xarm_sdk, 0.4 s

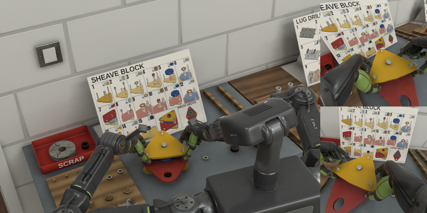R 416 107 74, 4 52 -85, 100 -6 1, 40, tips 15 7 124, 13 79 126, 6 43 72, -10 41 65, -21 40 58. L 433 229 76, -6 -51 -86, -99 15 -1, 37, tips 13 -12 124, 14 -84 125, 6 -45 63, -10 -43 56, -22 -42 51. Base. Camera -752 471 1178, 78 -19 -60, -28 -96 -5
right.set_servo_cartesian([416.2, 106.9, 73.8, 179.5, -31.2, 86.7])
right.set_gripper_position(351)
right.move_thumb(14.9, 6.6, 124.3)
right.move_index(13.2, 79.1, 125.5)
right.move_middle(6.3, 43.3, 72.1)
right.move_ring(-9.6, 40.5, 64.6)
right.move_little(-20.9, 39.7, 57.8)
left.set_servo_cartesian([433.2, 229.4, 75.8, -179.1, -30.7, -98.9])
left.set_gripper_position(327)
left.move_thumb(13.3, -12.3, 123.9)
left.move_index(13.6, -83.9, 125.5)
left.move_middle(6.0, -44.5, 62.9)
left.move_ring(-10.4, -43.5, 56.2)
left.move_little(-22.0, -42.0, 50.6)
base.move(0.0, 0.0, 0.0)

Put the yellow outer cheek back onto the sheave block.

right.set_servo_cartesian([416.3, 108.5, 75.7, 179.1, -31.4, 87.4])
right.set_gripper_position(538)
right.move_thumb(14.8, -7.6, 123.9)
right.move_index(14.1, 99.5, 125.1)
right.move_middle(6.3, 43.3, 73.2)
right.move_ring(-9.6, 40.5, 65.3)
right.move_little(-20.9, 38.7, 58.8)
left.set_servo_cartesian([432.4, 227.1, 77.4, -179.0, -30.9, -99.3])
left.set_gripper_position(495)
left.move_thumb(15.3, 3.7, 124.8)
left.move_index(14.7, -99.1, 125.6)
left.move_middle(6.0, -42.5, 70.6)
left.move_ring(-9.9, -40.7, 61.4)
left.move_little(-21.0, -39.4, 56.7)
